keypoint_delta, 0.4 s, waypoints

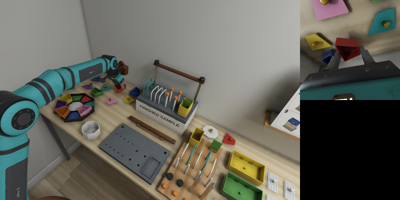R -168 702 894, 18 95 25, -81 0 58, 58. Base. Camera 764, 5 68 73, 100 -7 0

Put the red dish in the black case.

R432470444454500565446500462
